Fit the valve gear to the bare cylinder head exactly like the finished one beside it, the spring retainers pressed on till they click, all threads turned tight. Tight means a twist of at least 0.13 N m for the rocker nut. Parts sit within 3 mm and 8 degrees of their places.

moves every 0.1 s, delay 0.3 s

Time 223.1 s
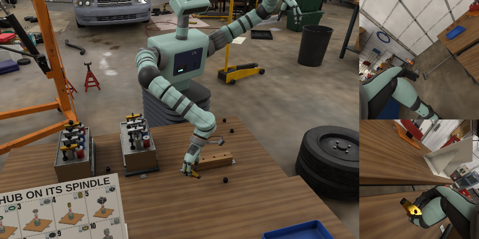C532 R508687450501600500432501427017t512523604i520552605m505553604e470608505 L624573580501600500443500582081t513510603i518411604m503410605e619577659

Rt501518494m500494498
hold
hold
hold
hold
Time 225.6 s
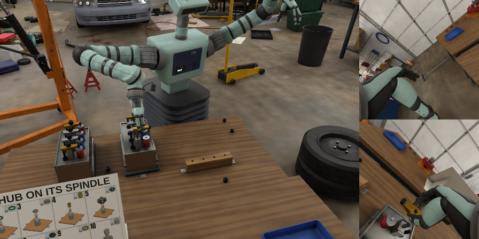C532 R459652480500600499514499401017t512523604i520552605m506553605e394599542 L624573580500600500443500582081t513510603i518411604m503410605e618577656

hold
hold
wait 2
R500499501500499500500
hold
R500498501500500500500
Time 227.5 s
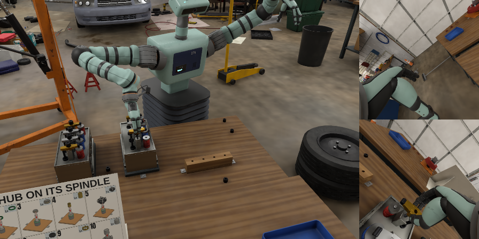C532 R455657481500600500518500402017t512523604i520552605m506553605e391602547 L625573580500600500443500582081t513510603i518411604m503410605e618577656

R499507502
R499504502
R500501501
hold
hold
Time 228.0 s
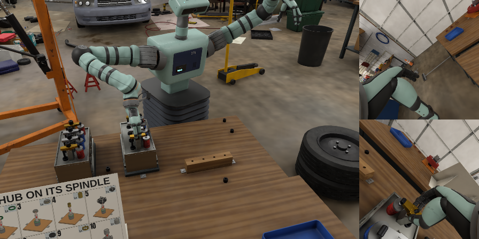C532 R455663481500600500518500402017t513523604i520552605m506553605e391601546 L625573580500600500443500582081t513510603i518411604m503410605e618577656

Rt502514496i498491497m500495498
R500499501t501505499i499497499m500498499
Rt500499500i500501500m500501500
Rt500499500
Rt500498500i500502500m500502500
Rt500498500i500502500m500502500
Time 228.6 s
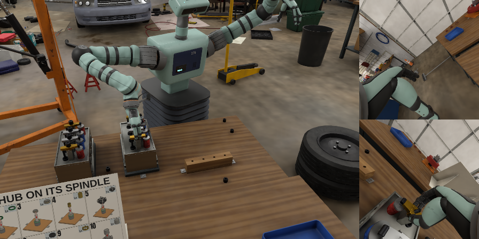C532 R456664481500600500518500402017t513522604i520552605m506553605e392601546 L625573580500600500443500582081t513510603i518411604m503410605e618577656

Rt500495500i500507500m500506500
hold
Rt500498500
R499496501
R499490501
R500485501
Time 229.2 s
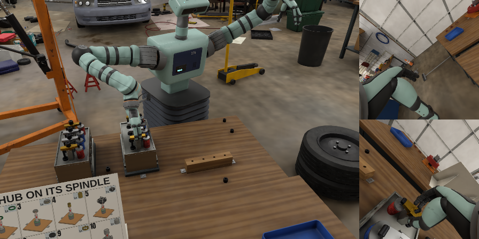C532 R456664481500600500518500402029t512517604i520559605m506559605e392601546 L625573580500600500443500582081t513510603i518411604m503410605e618577656

R500483501
R500484502
R500488501
R500492501
hold
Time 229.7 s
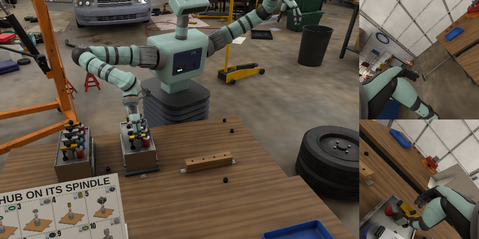C532 R455659481500600500518500402031t512517604i520561605m506561605e391601547 L625573580500600500443500582081t513510603i518411604m503410605e618577656

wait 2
Ri499501500
Rt500495501i498508501m499493496
Rt500485502i496518501m498484485
Rt500477500i495524499m499478469
Rt501477498i495520497m501483464
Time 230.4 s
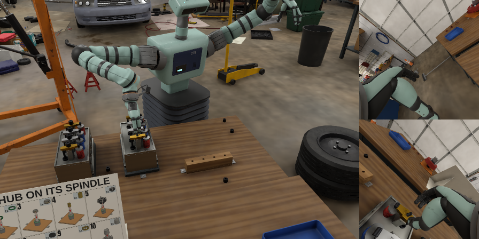C532 R456656482500600500518500402031t512517604i520561605m506560605e391601548 L625573580500600500443500582081t513510603i518411604m503410605e618577656

Ri496512497m501493475
Rm501498488
Rm500500495
hold
R499497501t500502501i500492502
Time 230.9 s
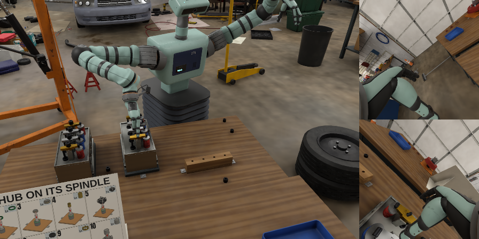C532 R456656482500600500518500402059t513491604i514588604m505537566e391601548 L625573580500600500443500582081t513510603i518411604m503410605e618577656

R498494501500502500500t500508501i500487502
R497492501500505500500t500511501i500484501
R496494500500510500500t500512501i500488500
R494496500500514500500i500489500
R492497500500517500500t500506499i500488500
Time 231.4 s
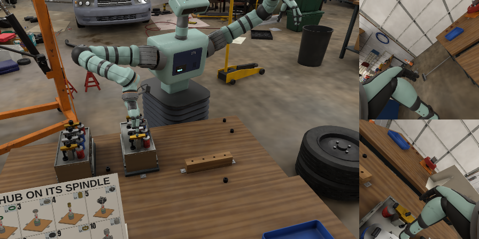C532 R455655482500600500516500401053t513493604i513580606m505537562e391601548 L625573580500600500443500582081t513510603i518411604m503410605e618577656

R491498500500518500500t499504498i499488500
R491498500499518500500t500507499i500495500
R491498500499519500500t500510500i500496500
R491499500500519500500t500511500
R492498500500518500500t500501500i500497500
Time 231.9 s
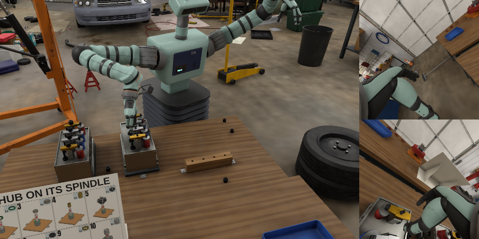C532 R451654481500600500487500401030t513506605i513561606m505537562e392599546 L625573580500600500443500582081t513510603i518411604m503410605e618577656

R492498500500518500500t500505499i501491498m500500499
R491498500500519501500t500503500i500500499m500500501
R491498500500519501500t500505500i500502500m500500501
R492498500500518500500t500502500i500501500m500500501
R491498500500518500500t500508498i501491498m500500498
